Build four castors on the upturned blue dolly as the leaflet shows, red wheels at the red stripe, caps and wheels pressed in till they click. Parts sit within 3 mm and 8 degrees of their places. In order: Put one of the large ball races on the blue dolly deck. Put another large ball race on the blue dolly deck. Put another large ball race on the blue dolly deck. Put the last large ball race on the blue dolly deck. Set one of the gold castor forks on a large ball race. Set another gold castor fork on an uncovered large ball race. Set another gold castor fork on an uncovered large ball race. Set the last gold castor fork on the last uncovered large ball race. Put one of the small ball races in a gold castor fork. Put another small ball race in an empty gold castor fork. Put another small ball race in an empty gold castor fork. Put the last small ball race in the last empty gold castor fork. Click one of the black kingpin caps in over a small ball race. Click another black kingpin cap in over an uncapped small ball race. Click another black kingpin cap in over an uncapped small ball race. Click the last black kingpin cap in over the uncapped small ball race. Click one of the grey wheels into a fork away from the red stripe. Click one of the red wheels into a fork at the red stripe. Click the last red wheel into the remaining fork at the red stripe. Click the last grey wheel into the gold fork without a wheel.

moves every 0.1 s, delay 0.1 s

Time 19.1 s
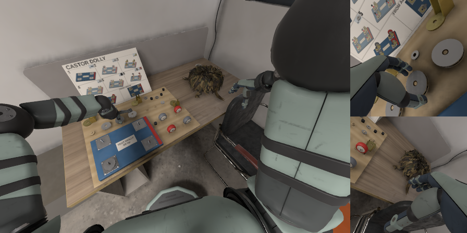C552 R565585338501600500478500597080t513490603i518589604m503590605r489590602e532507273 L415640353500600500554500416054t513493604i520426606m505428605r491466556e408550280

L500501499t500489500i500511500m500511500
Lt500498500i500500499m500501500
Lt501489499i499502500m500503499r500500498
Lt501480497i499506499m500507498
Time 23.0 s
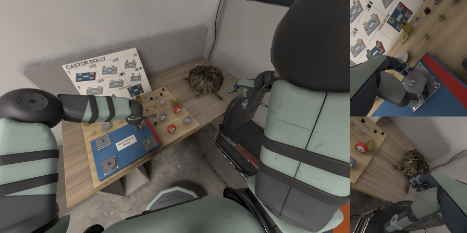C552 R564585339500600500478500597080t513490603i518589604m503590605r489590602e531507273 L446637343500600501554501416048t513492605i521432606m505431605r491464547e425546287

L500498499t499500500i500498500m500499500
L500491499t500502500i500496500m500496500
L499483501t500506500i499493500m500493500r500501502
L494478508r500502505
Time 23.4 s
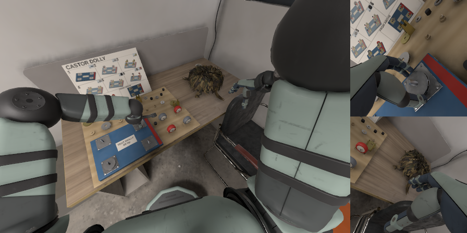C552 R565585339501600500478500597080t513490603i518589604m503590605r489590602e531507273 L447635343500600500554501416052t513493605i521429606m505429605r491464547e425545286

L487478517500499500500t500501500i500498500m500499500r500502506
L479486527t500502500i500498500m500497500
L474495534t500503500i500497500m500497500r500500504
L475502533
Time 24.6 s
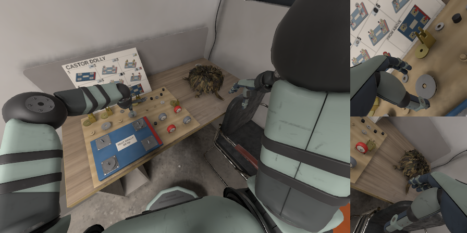C552 R565585338501600500478500597080t513490603i518589604m503590605r489590602e531507273 L432632363500600500554500416066t513500605i520422606m505421605r491466555e424549288

L500516499t500495500i500501500
L499516499t500500499i500499500m500501500
L500514499t500498500i500502500m500504500
L501511498t500496500i500506500m500507500
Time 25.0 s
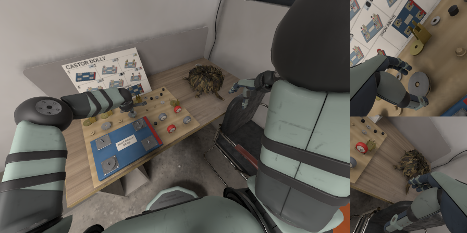C552 R565585338501600500478500597080t513490603i518589604m503590605r489590602e532507273 L432640363500600500554500416061t513497604i520423606m505425605r491466555e424555289

L500506498t500492500i500509500m500510500
Lt500489500i500510500m500511500
Lt500489500i500510500m500511500
L500499499t499500500i500500499m500501500
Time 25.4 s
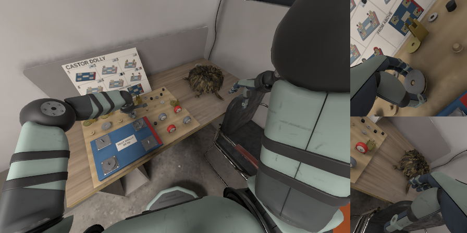C552 R565585338501600500478500597080t513490603i518589604m503590605r489590602e531507273 L432641363500600500554500416047t513492605i520432606m505433606r491466555e424556290

Lt500491499i500502499m500504498
Lt501482498i499506499m500507497r500500498
Lt502476496i499510499m500511497
Lr500500498
Lt501477496i499511499m500513497r500500498
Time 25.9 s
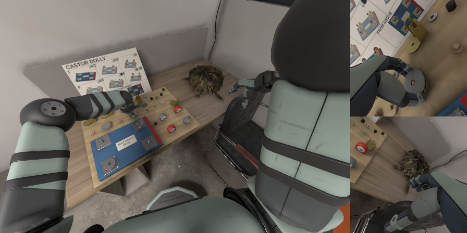C552 R565585338501600500478500597080t513490603i518589604m503590605r489590602e531507273 L432641363500600500554500416045t513490604i520433605m505433605r491466553e424556290

L500498499r500500498
L500493499r500500498
L500487498
L503479494r500500498
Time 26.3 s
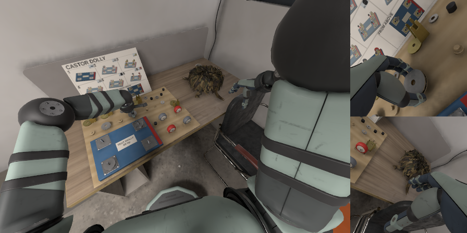C552 R565585338501600500478500597080t513490603i518589604m503590605r489590602e532507273 L432640363500600500554500416045t513490605i520433605m506433605r491466551e424555289

L507473488
L515474476
L523479465r500499498
L527485459
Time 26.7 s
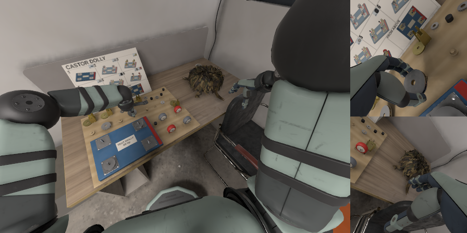C552 R565585338501600500478500597080t513490603i518589604m503590605r489590602e532507273 L437630356500600501554501416045t513490605i520433605m506433605r491466549e422547286

L529491457
L530494456
L530495455t502477496r500499499
L530495456e520483496
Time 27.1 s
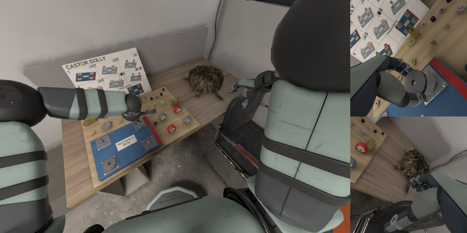C552 R565585338501600500478500597080t513490603i518589604m503590605r489590602e531507273 L449626338500600501554501416045t513490605i520433605m506433605r491465548e424539283

L529496457e526482496
L527498459e531482495
L524501464e531486495
L517505473e523494499
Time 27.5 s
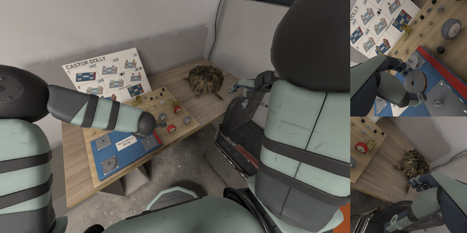C552 R564585339500600500478500597080t513490603i518589604m503590605r489590602e531507273 L461625320500600501554501416045t514490605i520433605m506434605r491464547e435531281

L510507483e514501502
L505505492
hold
hold
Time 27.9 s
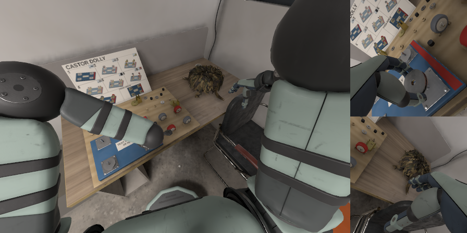C552 R564585339500600500478500597080t513490603i518589604m503590605r489590602e531507273 L465627314500600501554501416045t514490605i520433605m506434605r491464547e443530281

hold
L498503498
L497507498500500499500
L498510499
L500511499
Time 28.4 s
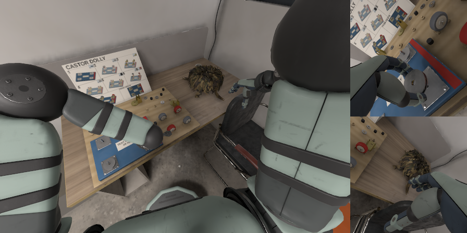C552 R564585339500600500478500597080t513490603i518589604m503590605r489590602e531507273 L465630314500600500554500416045t514490605i520433605m506434605r491464547e442531282

L500513499
L500513499
L500512499
L499509499
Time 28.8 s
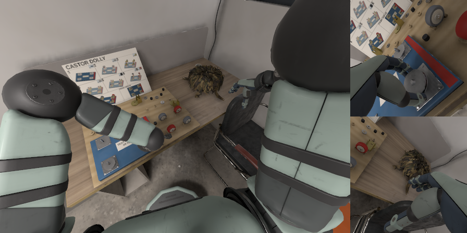C552 R564585339500600500478500597080t513490603i518589604m503590605r489590602e531507273 L465635314501600500554500416045t514490605i520433605m506434605r491464547e444535284

L499505499
hold
Lt500477496m500511498
hold
Lt500482497i499508499m500509498
